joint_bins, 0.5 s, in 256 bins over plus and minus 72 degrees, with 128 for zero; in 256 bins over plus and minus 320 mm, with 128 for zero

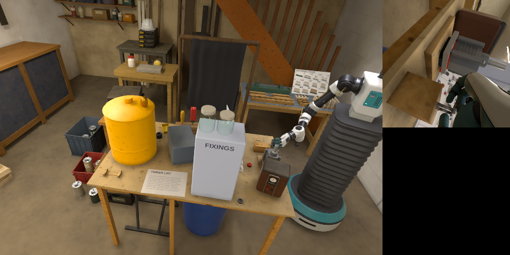R joints -14 26 92 -49 -40 11, 404 -501 76, 16 -89 -42, 98 18 0, 9, tips 18 30 106, 18 65 108, 6 43 74, -10 40 66, -22 39 60. Torso joints 410. Base. Camera 1763 -425 1038, -72 -39 -57, -51 86 5

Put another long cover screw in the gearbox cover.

128 128 128 128 128 128 3 128 130 128 128 125 128 128 128 128 128 128 128 128 128 128 128 128 128 128
